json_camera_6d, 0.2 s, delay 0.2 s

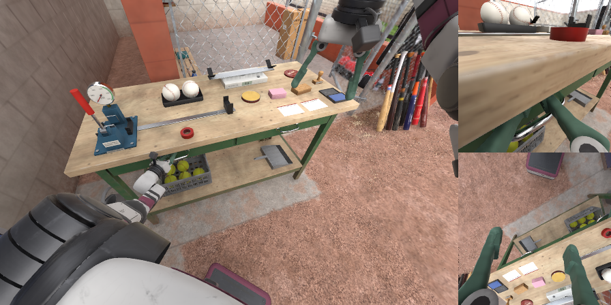R 208 -147 372, 0 64 76, -90 -34 29, 100. L -277 -2 822, 33 -64 70, 91 3 -40, 0. Camera 709, 0 -65 -76
{"right": {"position": [0.208, -0.147, 0.372], "rotation": [-0.446, 0.685, -0.577, -0.895, -0.341, 0.287], "gripper": 0.100}, "left": {"position": [-0.277, -0.002, 0.822], "rotation": [-0.237, -0.768, -0.594, 0.915, 0.029, -0.402], "gripper": 0.000}}

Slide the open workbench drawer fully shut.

{"right": {"position": [0.207, -0.149, 0.374], "rotation": [-0.446, 0.684, -0.578, -0.895, -0.340, 0.289], "gripper": 0.100}, "left": {"position": [-0.274, 0.025, 0.797], "rotation": [-0.282, -0.767, -0.576, 0.851, 0.077, -0.519], "gripper": 0.040}}
